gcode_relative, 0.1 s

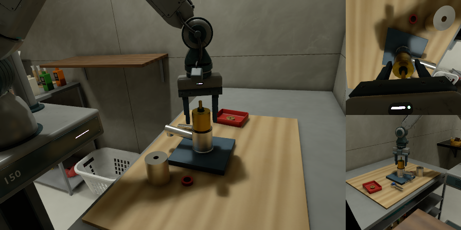R 486 275 130, 0 0 -100, -93 -38 0, 62. Base. Camera 681 -249 392, -43 81 -40, 90 43 -10

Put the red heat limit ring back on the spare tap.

G91 G1 X0.0 Y0.0 Z2.4
